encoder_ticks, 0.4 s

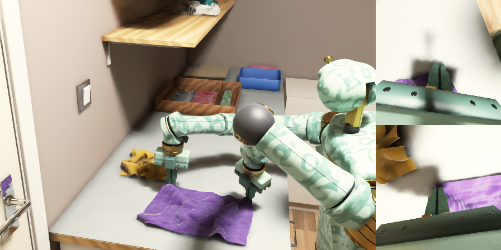R joints 93 22 -69 73 118 -125 1, 628 -140 29, 2 1 -100, -100 0 -2, 2. L joints 139 -8 -119 110 119 -36 165, 366 -133 31, 1 -34 -94, -77 60 -23, 3. Torso joints 194. Base. Camera 375 998 740, 16 -91 -39, -98 -19 3
3108,2296,1260,2876,3387,626,2064,2,3632,1953,695,3300,3403,1635,3924,3,194,0,0,2048

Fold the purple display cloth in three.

3107,2296,1256,2871,3386,622,2061,3,3624,1946,695,3290,3403,1636,3922,3,194,0,0,2048
